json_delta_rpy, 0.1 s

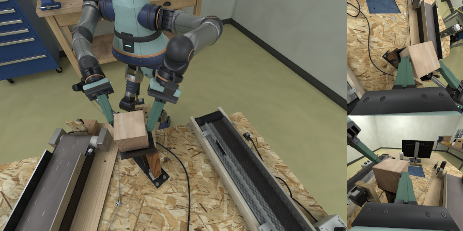R 653 272 1102, 63 75 -20, 76 -65 -6, 0. L 631 392 1098, 55 -17 -81, 31 -86 40, 0. Camera 851 547 1509, -56 -21 -80, -37 93 2

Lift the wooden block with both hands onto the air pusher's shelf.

{"right": {"position": {"x": -0.4, "y": -0.6, "z": -5.4}, "grip": 0.01}, "left": {"position": {"x": -0.3, "y": -0.5, "z": -5.2}, "grip": 0.01}}
